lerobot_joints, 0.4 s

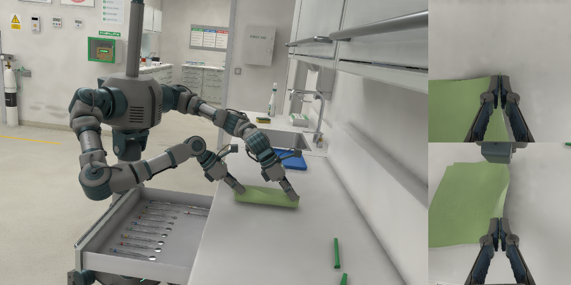R joints 58 27 -59 109 -143 65 31, 581 6 145, 62 48 -63, 61 -79 0, 2. L joints 83 8 -77 59 -145 84 77, 734 98 146, 57 29 -77, 46 -89 0, 2. Torso joints 310. Base. Camera 1146 -945 609, -57 78 -27, 79 61 9
{"right_j1.pos": 57.8, "right_j2.pos": 27.2, "right_j3.pos": -58.5, "right_j4.pos": 108.6, "right_j5.pos": -143.1, "right_j6.pos": 65.4, "right_j7.pos": 30.9, "right_grip.pos": 2, "left_j1.pos": 82.8, "left_j2.pos": 8.4, "left_j3.pos": -76.6, "left_j4.pos": 59.2, "left_j5.pos": -144.7, "left_j6.pos": 84.2, "left_j7.pos": 76.7, "left_grip.pos": 2, "t1.pos": 310.1, "forward.pos": 0.0, "left.pos": 0.0, "turn_left.pos": 0.0}

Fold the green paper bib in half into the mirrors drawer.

{"right_j1.pos": 56.1, "right_j2.pos": 29.6, "right_j3.pos": -58.5, "right_j4.pos": 105.4, "right_j5.pos": -141.6, "right_j6.pos": 60.8, "right_j7.pos": 27.0, "right_grip.pos": 3, "left_j1.pos": 82.0, "left_j2.pos": 1.5, "left_j3.pos": -77.3, "left_j4.pos": 47.1, "left_j5.pos": -145.5, "left_j6.pos": 78.2, "left_j7.pos": 75.3, "left_grip.pos": 5, "t1.pos": 310.1, "forward.pos": 0.0, "left.pos": 0.0, "turn_left.pos": 0.0}
